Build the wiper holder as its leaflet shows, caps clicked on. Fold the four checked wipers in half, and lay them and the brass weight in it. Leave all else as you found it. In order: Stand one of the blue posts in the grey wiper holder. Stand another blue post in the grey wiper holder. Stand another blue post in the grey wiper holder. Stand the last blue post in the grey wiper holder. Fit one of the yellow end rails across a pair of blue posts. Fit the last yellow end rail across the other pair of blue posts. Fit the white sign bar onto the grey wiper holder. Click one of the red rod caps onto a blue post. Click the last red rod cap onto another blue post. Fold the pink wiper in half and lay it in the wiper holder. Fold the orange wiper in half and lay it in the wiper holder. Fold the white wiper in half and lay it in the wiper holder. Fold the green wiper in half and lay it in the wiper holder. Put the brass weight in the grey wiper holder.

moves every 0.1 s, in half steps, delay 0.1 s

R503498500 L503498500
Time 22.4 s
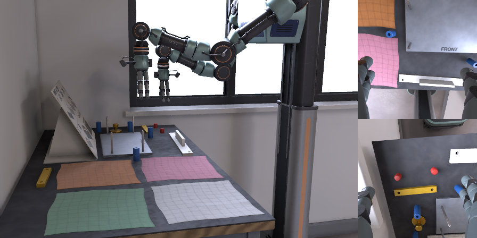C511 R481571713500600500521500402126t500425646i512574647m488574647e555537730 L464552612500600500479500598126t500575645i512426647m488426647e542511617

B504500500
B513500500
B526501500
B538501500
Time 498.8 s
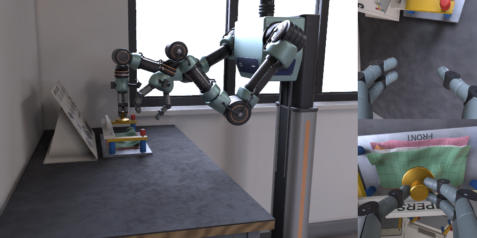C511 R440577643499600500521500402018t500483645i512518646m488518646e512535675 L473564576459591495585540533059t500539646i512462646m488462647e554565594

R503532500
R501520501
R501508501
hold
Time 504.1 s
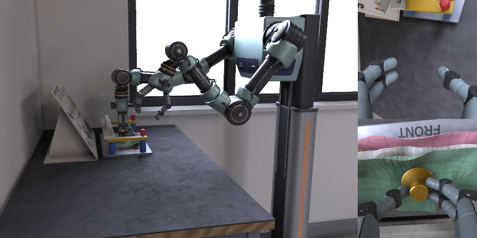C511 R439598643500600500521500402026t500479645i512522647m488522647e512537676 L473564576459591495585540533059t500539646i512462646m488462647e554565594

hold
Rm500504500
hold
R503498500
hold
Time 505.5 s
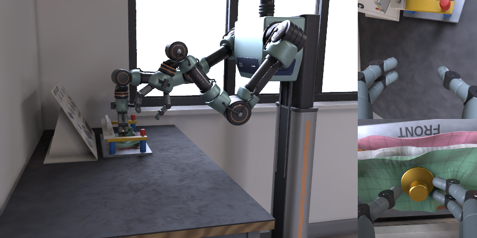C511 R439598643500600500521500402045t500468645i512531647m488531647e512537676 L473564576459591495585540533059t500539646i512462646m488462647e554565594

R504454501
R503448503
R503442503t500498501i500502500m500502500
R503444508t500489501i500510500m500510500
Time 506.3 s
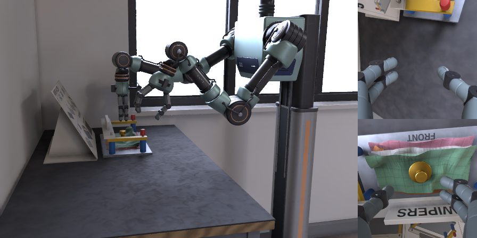C511 R440579646499600500521500402077t500452646i512546647m488546647e512537676 L473564576459591495585540533059t500539646i512462646m488462647e554565594

R500474551498500514500
R502476555497500513500
R505480555497500513500
R508484558498500514500
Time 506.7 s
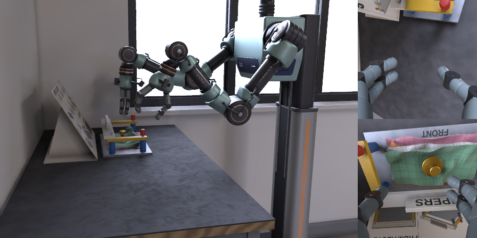C511 R439574655489599498521500402090t500446646i512553647m488553647e516545680 L473564576459591495585540533059t500539646i512462646m488462647e554565594

R510488555498500514500
R513488557498502514500
R516490557498502514500
R515490559497500513500
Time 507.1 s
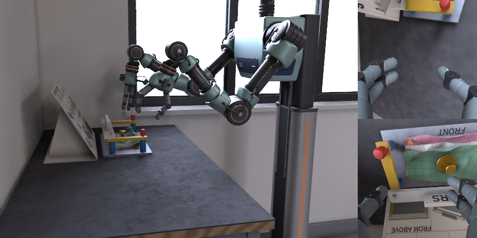C511 R440571666479598496521500402090t500446646i512553647m488553647e520553686 L473564576459591495585540533059t500539646i512462646m488462647e554565594

R515492559497500513500
R516492557497500516500
R516492554497500516500
R516490554498500514500
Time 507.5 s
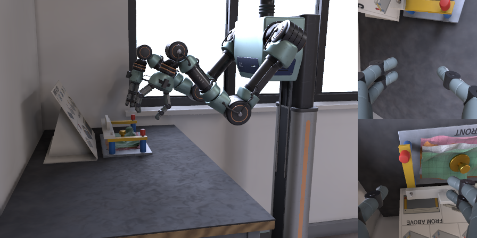C511 R443569678468595493521500402090t500446646i512553647m488553647e525560696 L473564577459591495585540533059t500539646i512462646m488462647e554565594

R516490557497500513500
R515490556497500513500
R515490559497500516500
R516492554498500514500
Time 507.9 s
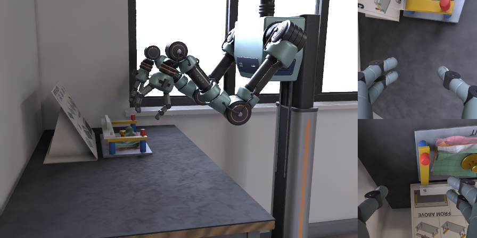C511 R446568690459591491521500402090t500446646i512553647m488553647e529565710 L473564577459591495585540533059t500539646i512462646m488462647e554565594

R514492550497500513500
R511492542496500510500
R510494533498500509500
R507496519
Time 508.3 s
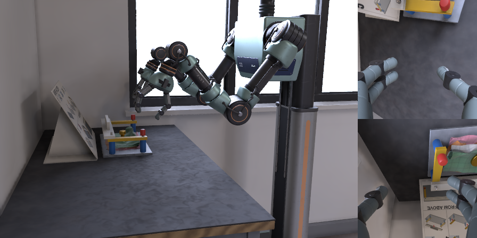C511 R448566700451586489521500402090t500446646i512553647m488553647e534567727 L473564577459591495585540533059t500539646i512462646m488462647e554565594

hold
hold
hold
hold
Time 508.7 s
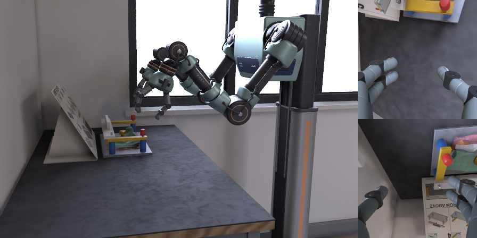C511 R448566702449585489521500402090t500446646i512553647m488553647e536566732 L473564577459591495585540533059t500539646i512462646m488462647e554565594

hold
hold
hold
hold
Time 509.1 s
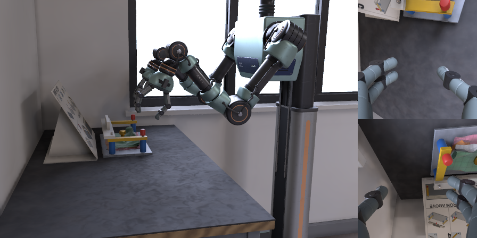C511 R448566702449585489521500402090t500446646i512553647m488553647e536566731 L473564577459591495585540533059t500539646i512462646m488462647e554565594

hold
hold
hold
hold
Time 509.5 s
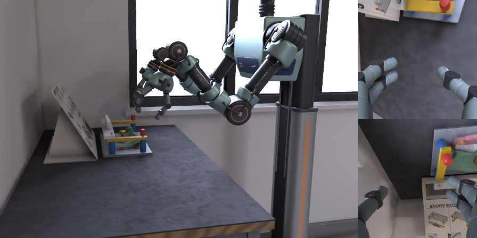C511 R448566702449585489521500402090t500446646i512553647m488553647e536566731 L473564577459591495585540533059t500539646i512462646m488462647e554565594

done
